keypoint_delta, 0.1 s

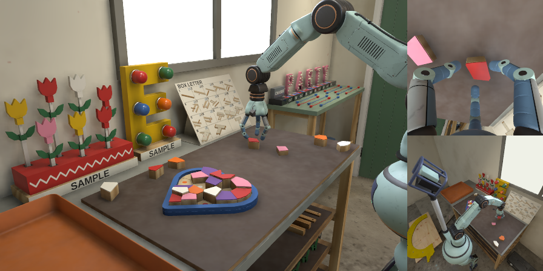R 210 411 1266, -1 100 -1, -66 0 76, 57, tips 0 -37 147, 32 18 146, -32 19 147. Base. Camera 481, 0 31 95, 100 2 0

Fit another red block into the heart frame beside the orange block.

R500501502503501496497500503t500499500i500500500m500500500 B500500500
